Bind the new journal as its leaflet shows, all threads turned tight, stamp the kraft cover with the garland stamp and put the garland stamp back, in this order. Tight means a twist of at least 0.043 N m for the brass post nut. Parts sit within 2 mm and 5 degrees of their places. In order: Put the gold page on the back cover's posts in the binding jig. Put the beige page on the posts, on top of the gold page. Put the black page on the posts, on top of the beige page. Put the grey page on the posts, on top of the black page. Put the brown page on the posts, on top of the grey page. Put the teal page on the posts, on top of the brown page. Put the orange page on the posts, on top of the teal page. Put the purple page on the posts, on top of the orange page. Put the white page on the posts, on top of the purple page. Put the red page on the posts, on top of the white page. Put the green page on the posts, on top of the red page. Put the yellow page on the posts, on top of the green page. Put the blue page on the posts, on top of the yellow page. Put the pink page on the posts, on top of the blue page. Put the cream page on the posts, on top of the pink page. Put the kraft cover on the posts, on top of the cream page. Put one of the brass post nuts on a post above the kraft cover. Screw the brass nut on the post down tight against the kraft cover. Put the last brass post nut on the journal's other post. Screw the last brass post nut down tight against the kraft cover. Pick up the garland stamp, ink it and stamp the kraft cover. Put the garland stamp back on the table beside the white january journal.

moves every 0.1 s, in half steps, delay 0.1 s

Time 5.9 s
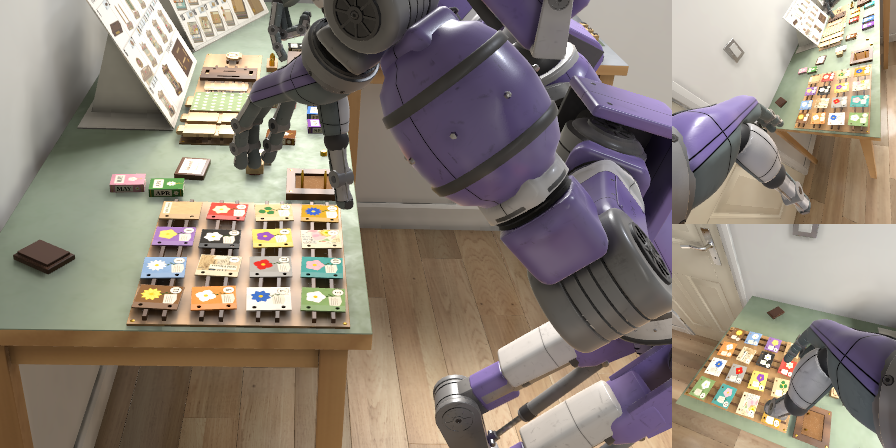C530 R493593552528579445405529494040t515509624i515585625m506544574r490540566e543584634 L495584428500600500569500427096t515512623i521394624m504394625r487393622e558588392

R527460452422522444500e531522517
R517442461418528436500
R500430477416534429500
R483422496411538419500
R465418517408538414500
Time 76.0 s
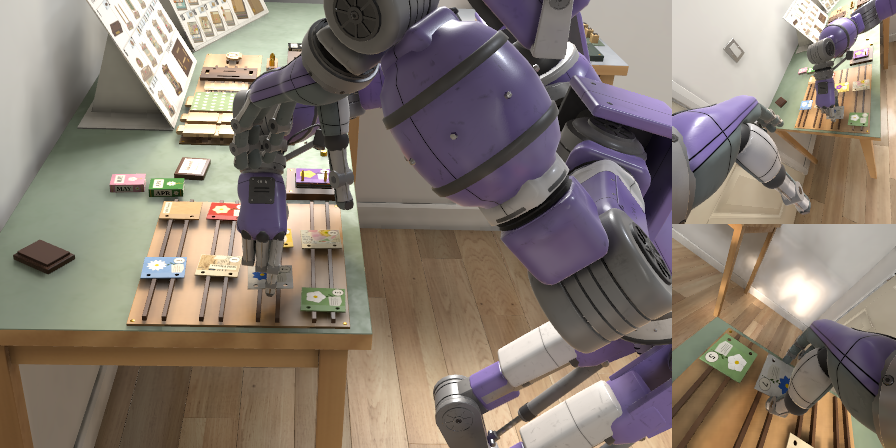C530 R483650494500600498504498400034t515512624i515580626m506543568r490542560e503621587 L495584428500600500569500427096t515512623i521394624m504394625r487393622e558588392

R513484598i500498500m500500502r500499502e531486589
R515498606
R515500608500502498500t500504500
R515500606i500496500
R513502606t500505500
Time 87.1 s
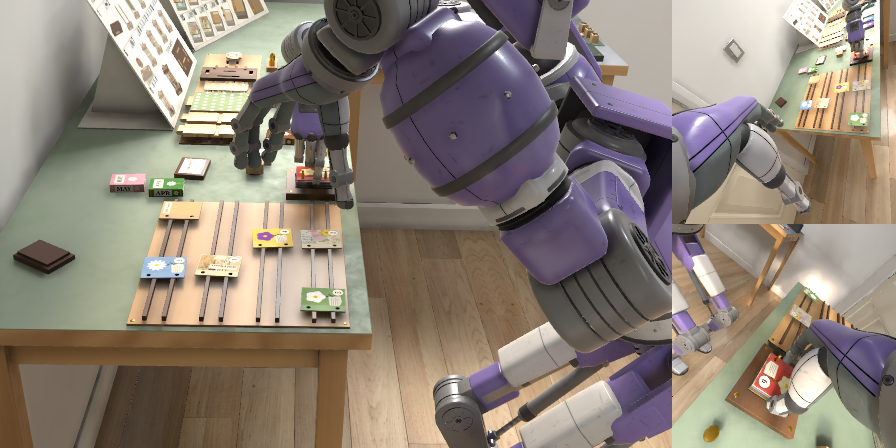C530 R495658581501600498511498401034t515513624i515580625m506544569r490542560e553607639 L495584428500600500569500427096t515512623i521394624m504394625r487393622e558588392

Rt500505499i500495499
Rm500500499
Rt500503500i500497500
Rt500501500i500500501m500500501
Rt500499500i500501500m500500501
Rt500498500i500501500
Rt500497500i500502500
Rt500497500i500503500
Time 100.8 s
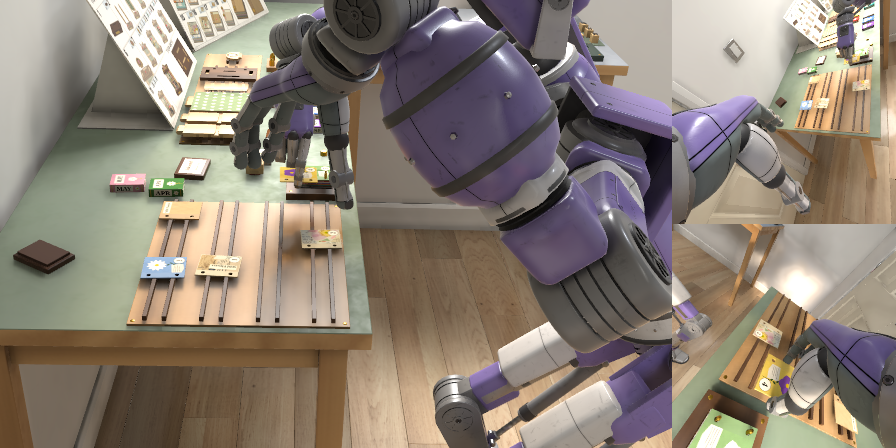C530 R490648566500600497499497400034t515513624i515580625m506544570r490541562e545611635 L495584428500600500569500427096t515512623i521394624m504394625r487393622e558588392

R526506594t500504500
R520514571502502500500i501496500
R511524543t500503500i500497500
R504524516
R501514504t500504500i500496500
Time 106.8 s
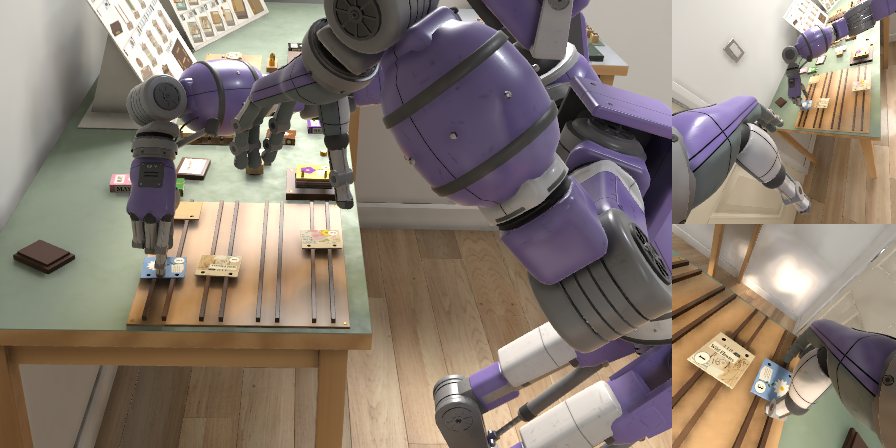C530 R443659506500600498505498400041t514508625i515585626m506544574r490540566e499617571 L495584428500600500569500427096t515512623i521394624m504394625r487393622e558588392

R498512500
hold
Rt500503500i500497500
Rt501501500i501499500
Rt500498500
Rt500499500i500499500
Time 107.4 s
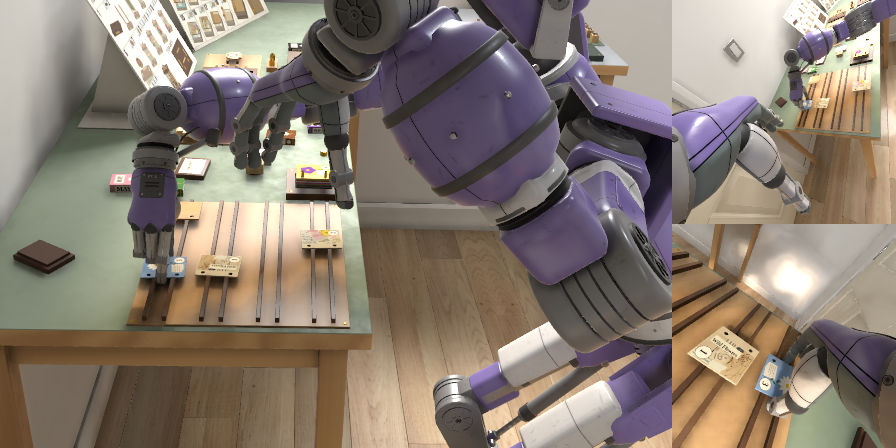C530 R443661506500600498505498400036t515511625i515582626m506544574r490540566e499618571 L495584428500600500569500427096t515512623i521394624m504394625r487393622e558588392

Rt500504499i500495499m500500499r500500499
Ri500495499m500500497r500500497
Rt501500500i500499500m500500501r500500501
Rt500504500i500496500m500499500r499500500
Rm500500498r500500498
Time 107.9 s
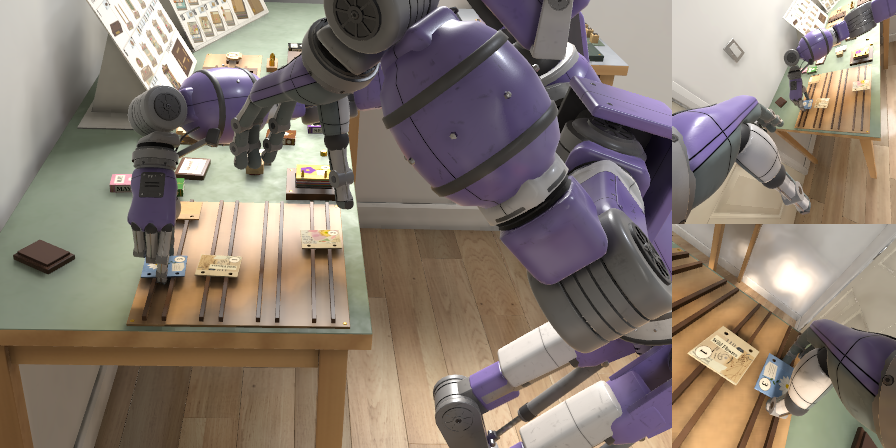C530 R443661506500600498505498400036t515511624i515580625m506543573r490540565e499618571 L495584428500600500569500427096t515512623i521394624m504394625r487393622e558588392

Rt500506500i500495500m500500497
Rm500500497r500500497
Rt500505500m500500497r500501498
Rt500503500i501496500
Rt500502500i501497500m500500499
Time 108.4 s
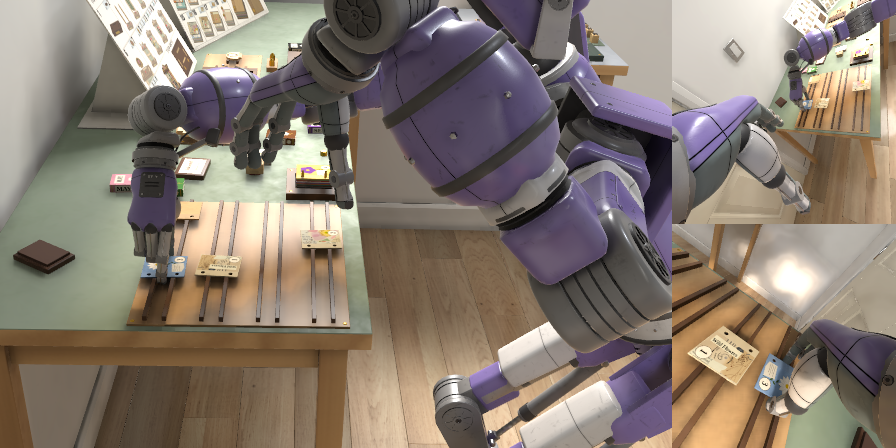C530 R443661506500600498505498400034t515512624i515580626m506543569r490541561e499618571 L495584428500600500569500427096t515512623i521394624m504394625r487393622e558588392

R500482502m500500501r500500501
R503456503m500500502
R516438523t500504500e500474541
R533438547i500496500
R550458576
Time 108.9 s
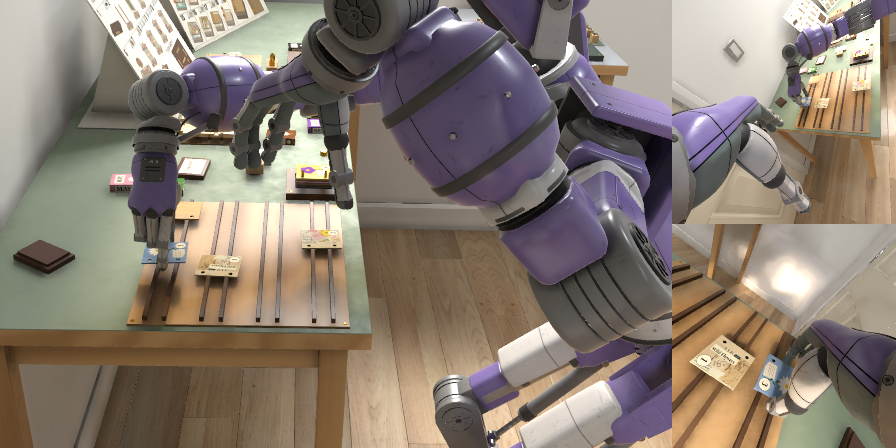C530 R445652509500600498505498400035t515512625i516580626m506543570r490541562e499614579 L495584428500600500569500427096t515512623i521394624m504394625r487393622e558588392

R560482588m500500499
R566498597500502498500i500496499
R568502598
R568502596t500503500i500497500e559504601
R566500597i500497500m500500501
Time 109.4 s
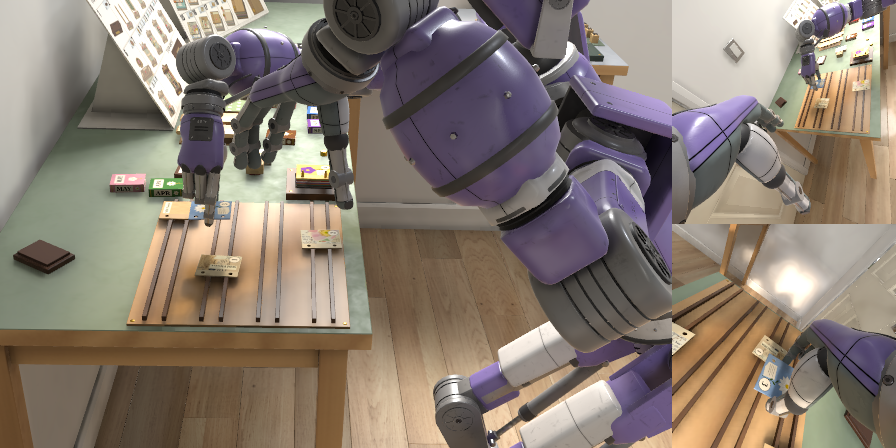C530 R460648531499600498503498400035t515512625i515579625m506543569r490541562e511618606 L495584428500600500569500427096t515512623i521394624m504394625r487393622e558588392

R566500599t500505500i500495500
R565502595500500498500m500501500r500500499
R566502597t500504500m500500499
R566502599i501497500
R566502597t500503500
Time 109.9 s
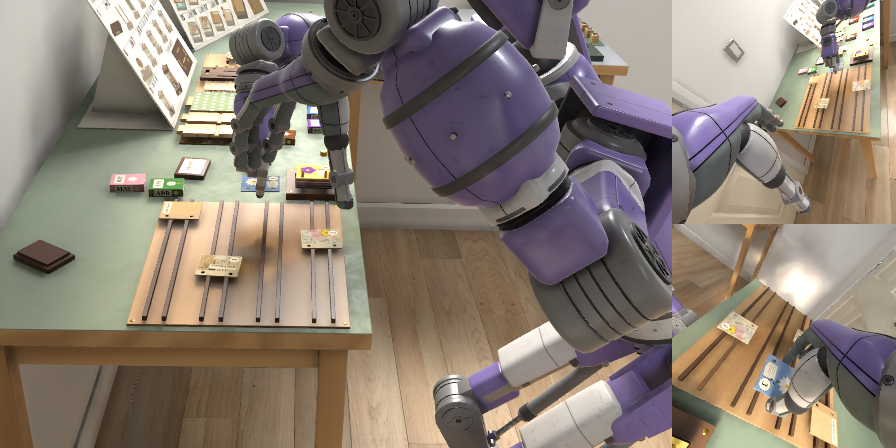C530 R477648556499600498503498400035t515512625i515579626m506544569r490541561e532616627 L495584428500600500569500427096t515512623i521394624m504394625r487393622e558588392

R566502597m500500501r500500501
R562502591
R559504584t500505499i500496499
R542514561i500495499m500500499
R521526534r500500499
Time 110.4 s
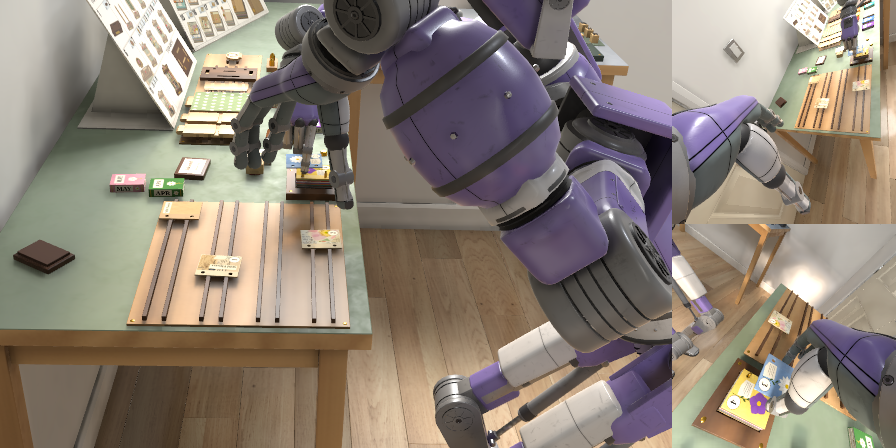C530 R493649578499600498503498400034t515512624i515579625m506544570r490541562e554606639 L495584428500600500569500427096t515512623i521394624m504394625r487393622e558588392

R507524513t500504500i500496500
R501512504t500503500i500497500
R500502500500502500500
Ri500497500m500500501r500500501
hold
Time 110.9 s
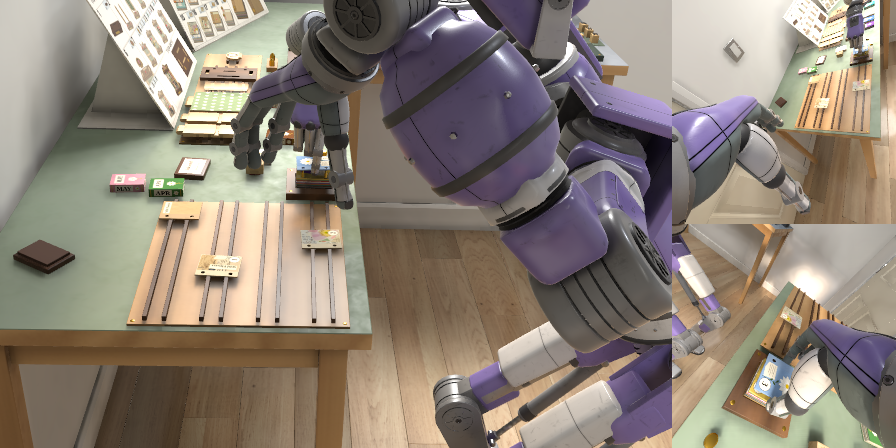C530 R495653581500600498502498400035t515512624i515580625m506544569r490541561e556606640 L495584428500600500569500427096t515512623i521394624m504394625r487393622e558588392

hold
R500502500
R500506500500502500500
R500508500
R500508500500502500500
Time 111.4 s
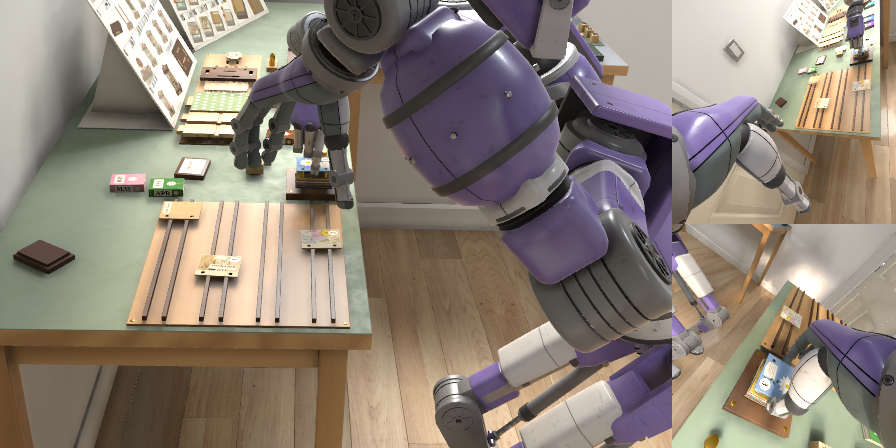C530 R495654581500600498502498400035t515512624i515580625m506544570r490541562e556606640 L495584428500600500569500427096t515512623i521394624m504394625r487393622e558588392

R500508500
R500510500
R500510500
R500510500
R500508500
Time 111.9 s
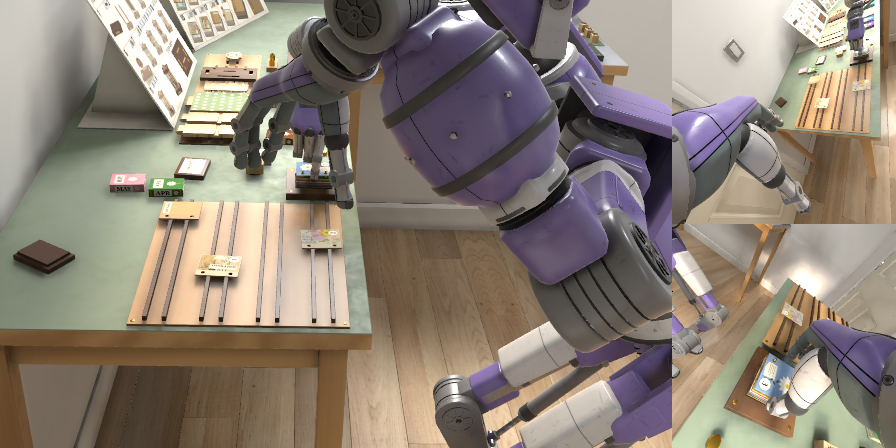C530 R495656581500600498501498400035t515512624i515580625m506544570r490541562e556606640 L495584428500600500569500427096t515512623i521394624m504394625r487393622e558588392

hold
hold
hold
Rm500500501
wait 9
Rt500502500i500498500
Rt500501500i500499500
Rt500499500i500501500
Rt500499500i500501500
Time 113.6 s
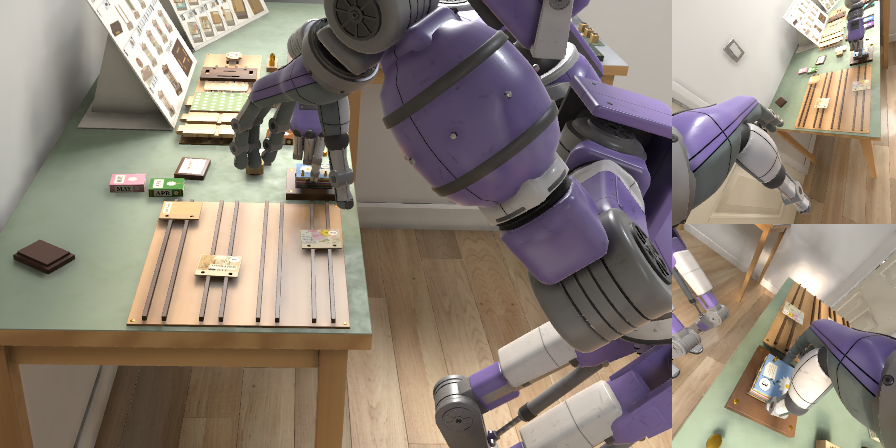C530 R495656581500600498501498400035t515511624i515580625m506544571r490541562e556606640 L495584428500600500569500427096t515512623i521394624m504394625r487393622e558588392

Rt500498500i500502500
Rt500497500i500503500
Rt500497500i500504500
Rt500499500m500500502r500499502
R500496498r500499503
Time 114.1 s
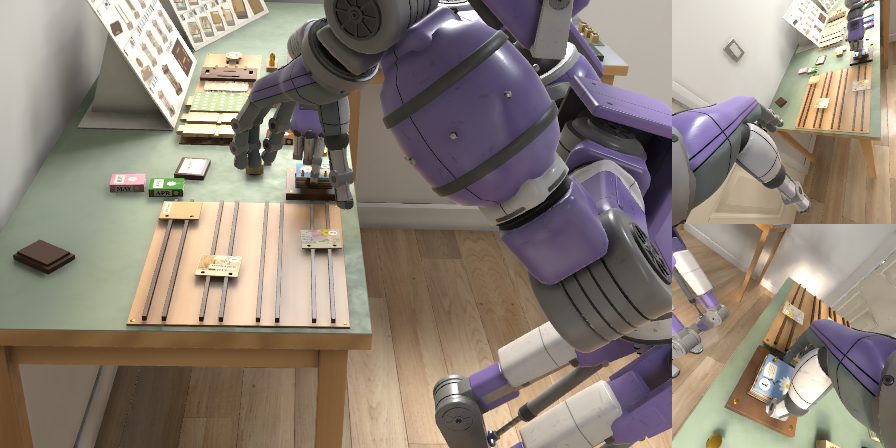C530 R495656581500600498501498400041t514508624i515584625m506543571r490541562e556606640 L495584428500600500569500427096t515512623i521394624m504394625r487393622e558588392

R501470489m500500503
R504446474r500500502
R506454443e473502492
R508482411500498500500e455514485
R510498392e440530474
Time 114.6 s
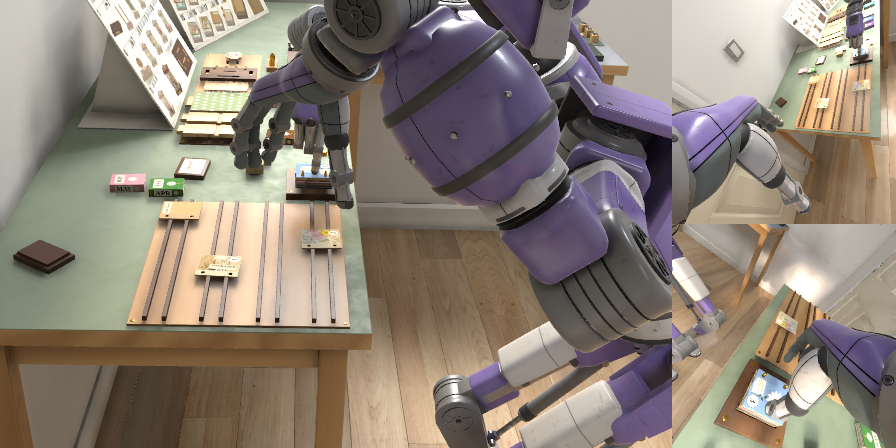C530 R496649573500600498501498400041t515508624i515585625m506543574r490540566e551607638 L495584428500600500569500427096t515512623i521394624m504394625r487393622e558588392

R510502392500498500500e436536469
R512502392e433538463
R510502392500498500500e427534457
R510506394498498500500e427532448
R508510403498498500500e435530448
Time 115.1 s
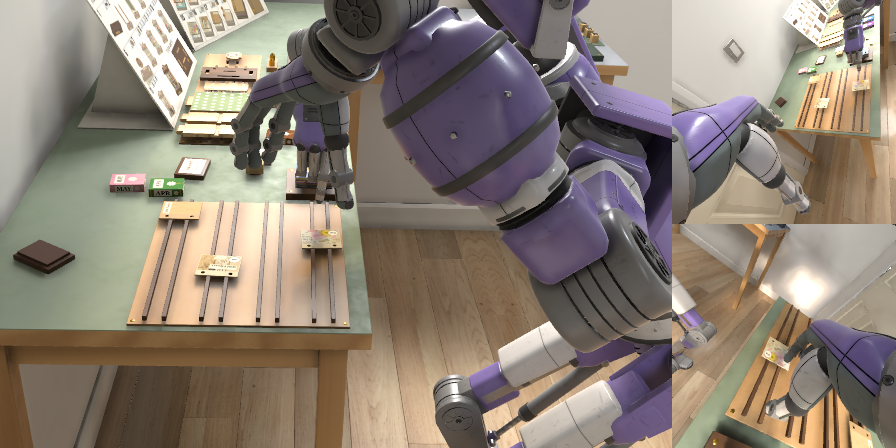C530 R498649545500600499503499400041t515508624i515585625m506543574r490540566e533616628 L495584428500600500569500427096t515512623i521394624m504394625r487393622e558588392

R508520426498498500500
R506528451
R502522477
R500508492
hold
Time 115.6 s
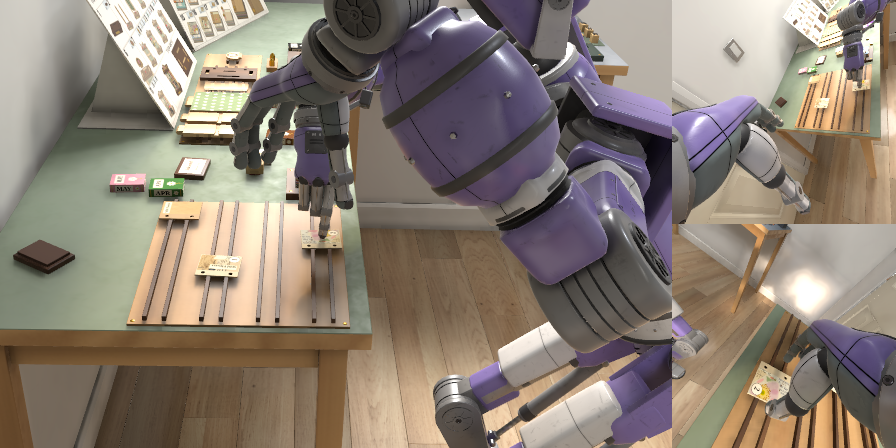C530 R499654531500600498504498400041t514508624i515585625m506543574r490540566e526621621 L495584428500600500569500427096t515512623i521394624m504394625r487393622e558588392

R500500500
R500504500
R500516500
R500530500
R500534500
